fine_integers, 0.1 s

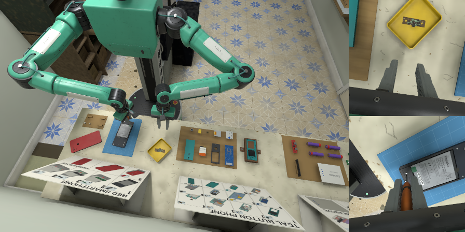R 456 34 882, -1 0 -100, 96 -28 -1, 15. L 488 241 918, 34 0 -94, -1 -100 0, 31. Base. Camera 868 373 1751, -47 -9 -88, -15 99 -2
45565,3393,88237,-25115,-18781,71,1461,48756,24115,91823,30935,-158,5361,3100,0,0,0

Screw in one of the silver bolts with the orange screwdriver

45561,3169,86262,-28960,-12019,69,0,48898,24141,91790,30939,-156,5336,3100,2,-2,0
